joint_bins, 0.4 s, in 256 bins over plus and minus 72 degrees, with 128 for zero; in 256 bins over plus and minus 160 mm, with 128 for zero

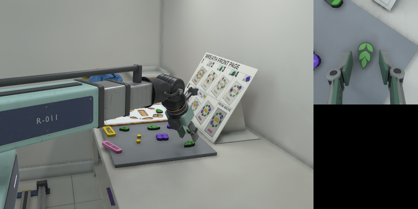R joints -30 87 65 69 5 -53 -8, 664 378 57, 45 34 -83, 60 -80 0, 39. Torso joints 564. Base. Camera 253 -558 476, 29 91 -30, 95 -30 2

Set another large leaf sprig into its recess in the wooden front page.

128 125 135 135 128 131 128 103 128 128 128 128
